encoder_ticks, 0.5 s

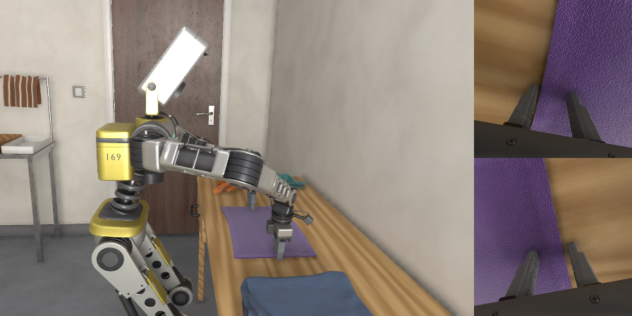R joints 92 37 -119 92 -85 56 -128, 460 -169 785, 0 12 -99, 1 -99 -12, 40. L joints 46 49 -57 99 67 -87 45, 437 235 785, 1 -11 -99, 7 -99 11, 40. Torso joints 377. Base. Camera 167 -1209 1363, 13 96 -24, 99 -12 5
3091,2472,691,3099,1080,2689,590,40,2570,2603,1403,3171,2814,1059,2558,40,377,0,0,2048

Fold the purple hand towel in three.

3088,2476,691,3101,1078,2680,589,31,2566,2605,1404,3170,2815,1066,2556,34,376,0,0,2048
